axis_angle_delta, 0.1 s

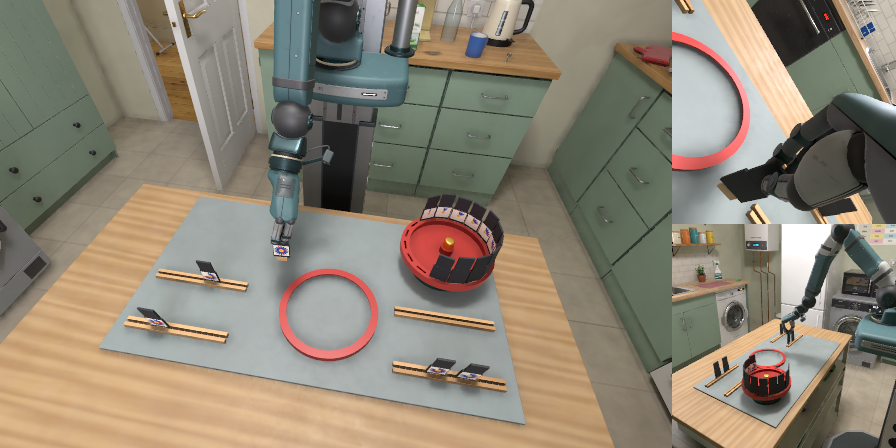R 558 -32 960, 5 -20 -98, 98 19 2, 0, tips 16 39 124, 21 54 125, 4 53 125. Base. Camera 1002 129 1479, -69 -7 -72, -15 99 5

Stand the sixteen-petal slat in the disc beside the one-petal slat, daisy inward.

position: -2.7 4.8 1.3; rotation: 0.09 0.01 1.00 5.5; thumb: 0.1 1.0 -0.4; index: 0.0 -0.5 -0.2; middle: 0.0 -0.4 -0.2
base: 0.0 0.0 0.0
